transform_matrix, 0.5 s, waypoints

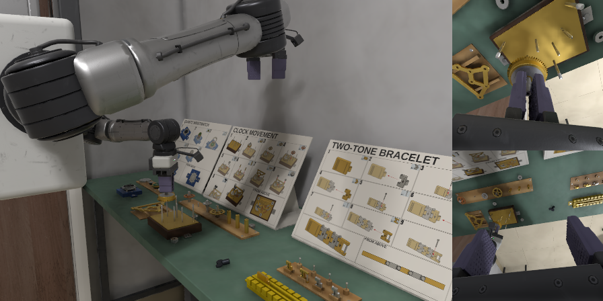R 607 22 452, 0 0 -100, 0 -100 0, 94. L 392 234 121, 0 0 -100, -64 -77 0, 9. Base. Camera -39 -776 424, 53 83 -17, 84 -54 -2
right matrix: 1.000 -0.001 0.000 0.607 -0.001 -1.000 0.000 0.022 0.000 0.000 -1.000 0.452; gripper: 0.094
left matrix: 0.771 -0.637 0.001 0.392 -0.637 -0.771 0.001 0.234 0.000 -0.001 -1.000 0.121; gripper: 0.009
base: 0.000 0.000 0.000

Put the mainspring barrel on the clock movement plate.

left matrix: 0.771 -0.637 0.001 0.393 -0.637 -0.771 0.001 0.234 0.000 -0.001 -1.000 0.109; gripper: 0.000
